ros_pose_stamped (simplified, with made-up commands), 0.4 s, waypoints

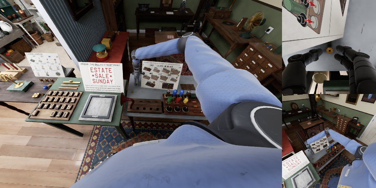R 859 -251 37, 0 0 -100, -90 45 0, 37, tips 0 -31 177, 15 30 178, -15 28 178. Base. Head -20 54. Camera 127 -31 875, 54 -20 -82, -34 -94 0
pose: {position: {x: 0.8592, y: -0.2508, z: 0.0375}, orientation: {x: 0.526, y: -0.850, z: 0.001, w: 0.001}}
gripper: {position: 0.0370}
thumb: {thumb_x: 0.0000, thumb_y: -0.0306, thumb_z: 0.1767}
index: {index_x: 0.0152, index_y: 0.0299, index_z: 0.1778}
middle: {middle_x: -0.0152, middle_y: 0.0279, middle_z: 0.1784}
base: {forward: 0.0000, left: 0.0000, turn_left: 0.000}
head: {pan: -0.350, tilt: 0.949}

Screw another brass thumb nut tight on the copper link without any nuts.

pose: {position: {x: 0.8591, y: -0.2506, z: 0.0282}, orientation: {x: 0.526, y: -0.850, z: 0.001, w: 0.000}}
gripper: {position: 0.0226}
thumb: {thumb_x: 0.0000, thumb_y: -0.0225, thumb_z: 0.1767}
index: {index_x: 0.0152, index_y: 0.0237, index_z: 0.1788}
middle: {middle_x: -0.0152, middle_y: 0.0185, middle_z: 0.1784}
